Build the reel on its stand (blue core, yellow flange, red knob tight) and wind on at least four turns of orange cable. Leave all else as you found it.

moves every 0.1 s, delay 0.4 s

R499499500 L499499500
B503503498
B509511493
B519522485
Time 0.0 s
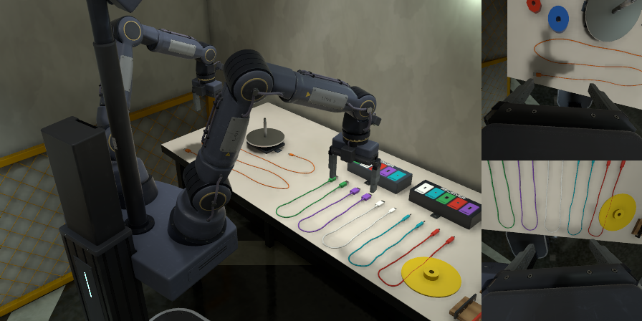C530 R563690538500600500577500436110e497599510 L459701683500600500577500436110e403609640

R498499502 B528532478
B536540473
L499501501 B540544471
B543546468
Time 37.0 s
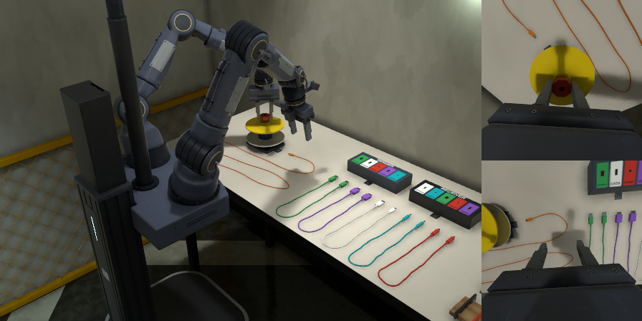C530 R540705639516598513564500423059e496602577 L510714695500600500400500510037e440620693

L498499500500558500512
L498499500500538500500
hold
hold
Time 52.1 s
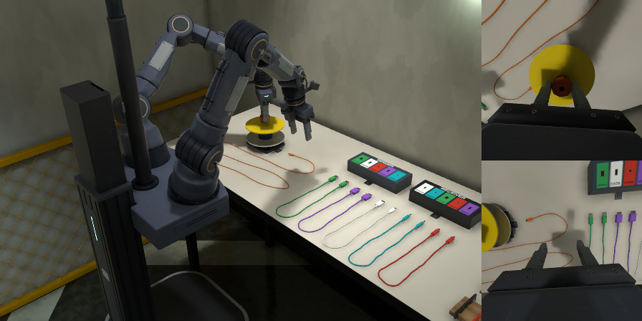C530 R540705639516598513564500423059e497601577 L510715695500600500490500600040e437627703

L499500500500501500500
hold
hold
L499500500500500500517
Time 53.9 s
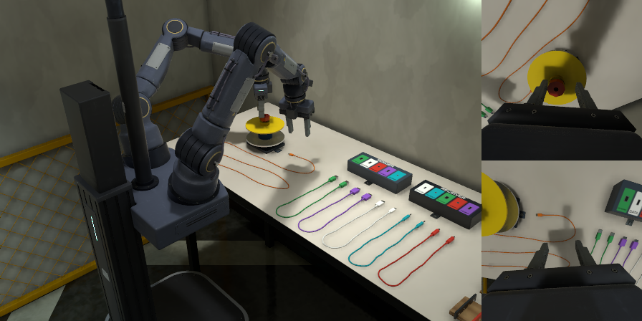C530 R539708650509599512589497455047e503606585 L505710699500600500488500599056e430632712

R497535512502452502500 L461497532500449501500
R497534505502459502500 L460495532500448501500
R499525501502471502500 L462494531500449500500
R499516499502482501500 L461494532501449500500
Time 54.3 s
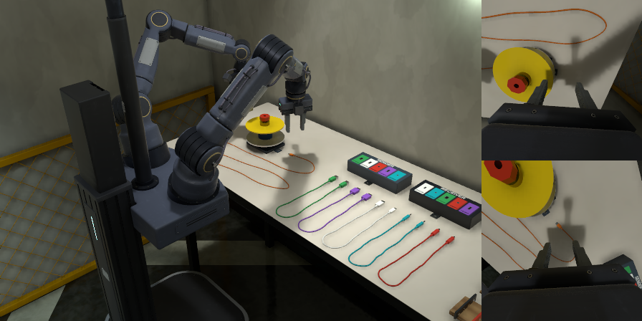C530 R536715668498600509595499530043e516620597 L490710712500600500426500567056e416624712

R499507499502492500500 L461494533501449500500
R499501499 L462494532500450501500e481493494
L465494529500454500500
R500499499500500500500 L470495524500461500500
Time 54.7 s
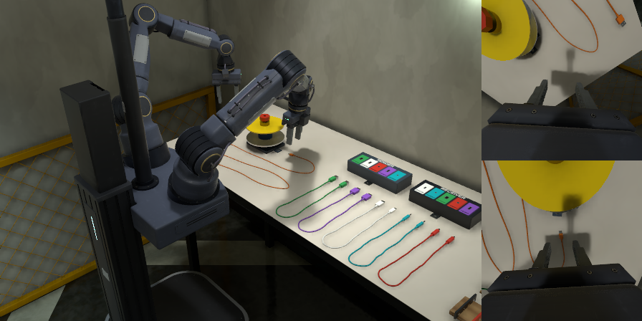C530 R536729671489599507563501578043e524632601 L473708726500600500400500499056e404617708

L477496517500471500500
L486497511500481501500
L494498504
L499499500500498500500
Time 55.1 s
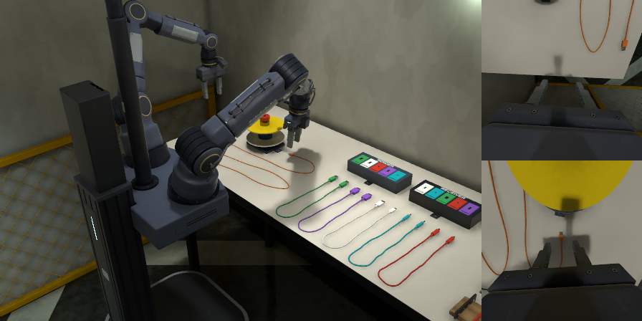C530 R535731671488599508557500582043e525633600 L457706739500600500425500434056e396613704

hold
hold
hold
hold
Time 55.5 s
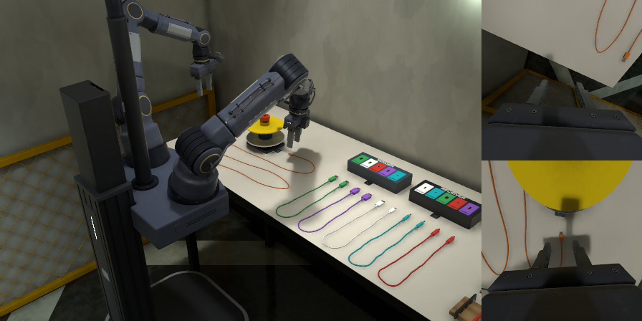C530 R535731671488599508557500582043e526634600 L451705744500600500448500414056e394612703

L501499498
hold
L500499498
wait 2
R499509499500503500490
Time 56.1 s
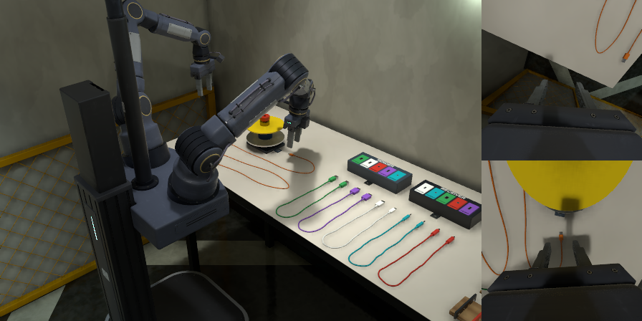C530 R535731671488599508557500582043e525634600 L451705744500600500448500414056e394612703

R498519499500505500500
R497523499500505500500
R497520499500504500500
R498516500500503500500
R498512500
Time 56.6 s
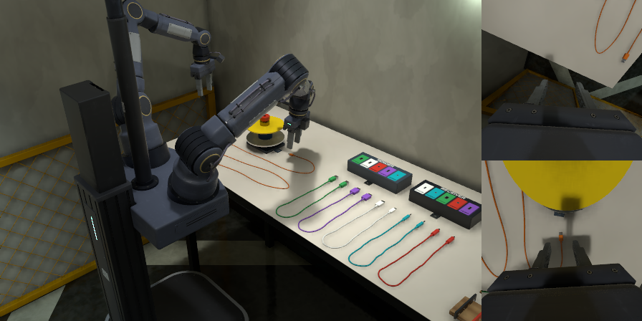C530 R535733671489599508559500581043e526634601 L451705744500600500448500414056e394612703

R499506500
R499502499
hold
hold
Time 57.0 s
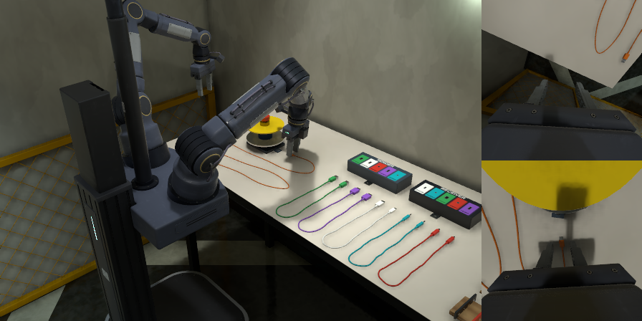C530 R534741672489599509563501577033e527638603 L451705744500600500448500414056e394612703

R499499499500500500467
hold
hold
hold
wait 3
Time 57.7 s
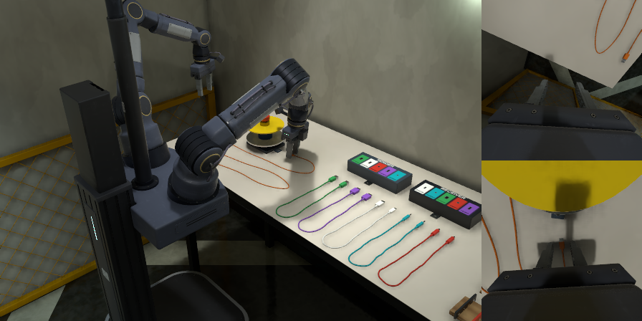C530 R534742672489599508563501577033e527639604 L451705744500600500448500414056e394612703

hold
hold
hold
R493487497501501500500
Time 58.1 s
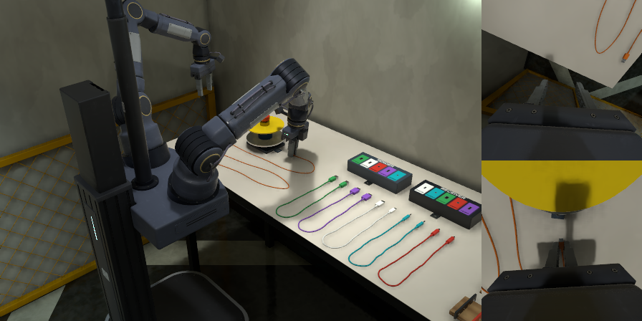C530 R534742672489599508563501577010e527639604 L451705744500600500448500414056e394612703

R484472495501502500500
R472459493502504501500
R462456493504506503500
R450463496507507507500
R439473500510508510500
R435487508510508510500
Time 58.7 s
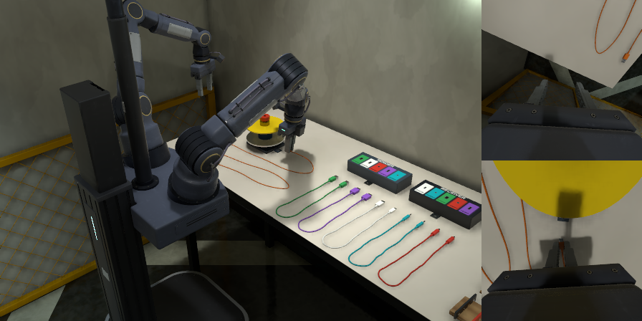C530 R530735670489599510565500576010e525634602 L451705744500600500448500414056e394612703

R435494517508508509500
R442498529504507506500
R450499539502506503500
R461500550501505500500
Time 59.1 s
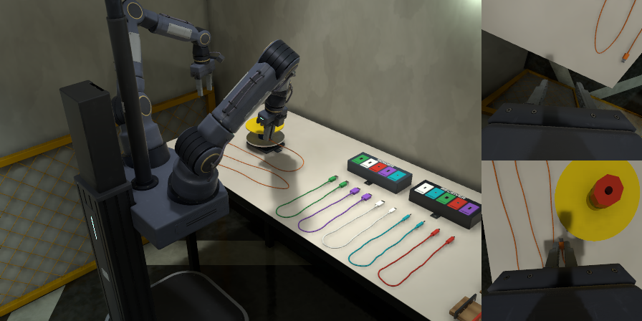C530 R508721669481596522573499568010e519621593 L451705744500600500448500414056e394612703

R474500557501505500500
R490499562500504500500
R505499564
R521499560
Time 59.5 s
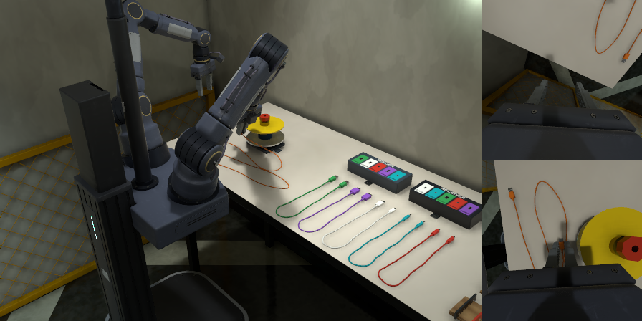C530 R485721682477593529579501561010e512618602 L451705744500600500448500414056e394612703

R534499553
R547499542
R557499530
R563499515
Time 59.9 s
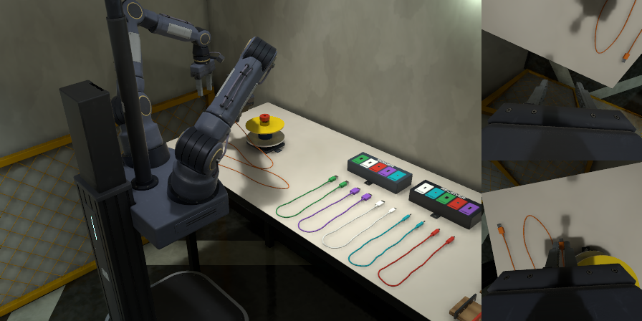C530 R482721709478593529582501557010e505626621 L451705744500600500448500414056e394612703

R565499501
R564499485
R558499471
R548499457
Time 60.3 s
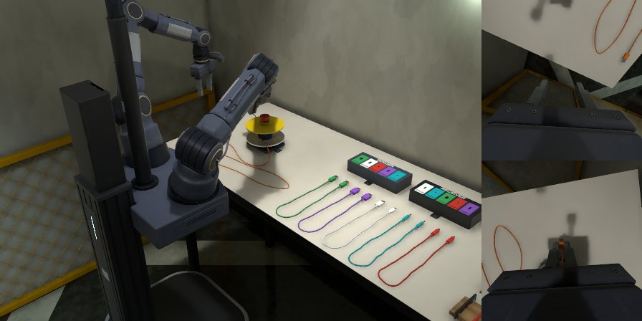C530 R501721725478593530582501558010e507643632 L451705744500600500448500414056e394612703

R538499447
R524499439
R509498435e520471444
R492498436
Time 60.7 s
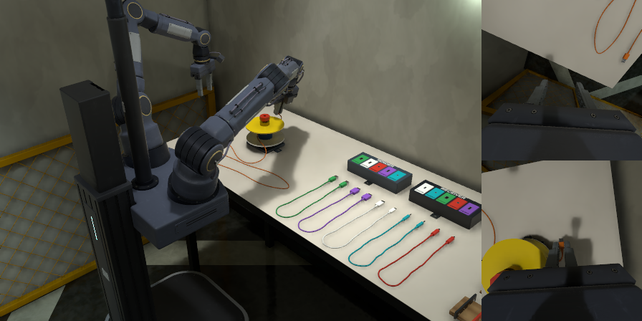C530 R527721719478593530582501557010e514651629 L451705744500600500448500414056e394612703

R478499438
R462500446
R451500454
R443499469
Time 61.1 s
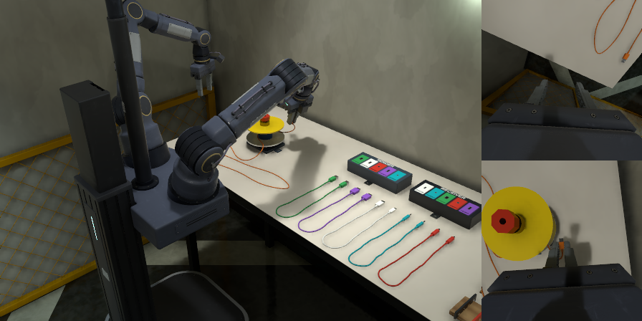C530 R536721694479593531582500557010e525640609 L451705744500600500448500414056e393612703

R436499482
R433499500
R437500514
R443500529
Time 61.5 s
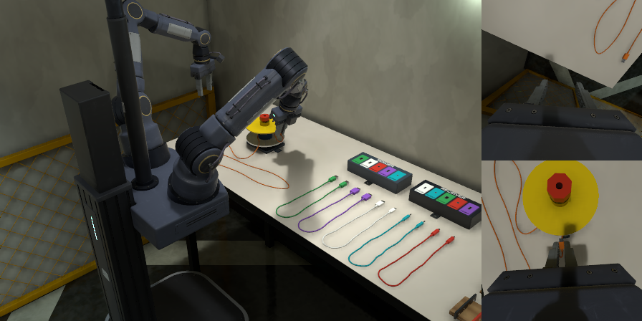C530 R520721673479593531582500557010e524626591 L451705744500600500448500414056e394612703

R450499541
R463499553
R476499560
R493500562501501500500
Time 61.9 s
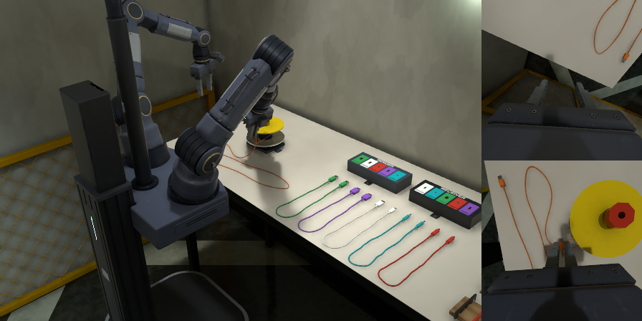C530 R494721674478593530582500557010e515617594 L451705744500600500448500414056e394612703

R508499563501502500500
R525499558501506500500
R539499553501513500500
R552499541501524500500
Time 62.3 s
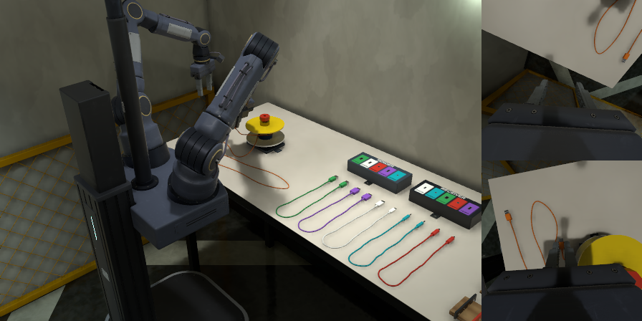C530 R480721697478593530582501557010e506621613 L451705744500600500448500414056e394612703

R561499530501534499500
R566499513501542499500
R570498499501548499500
R568498483501549499500
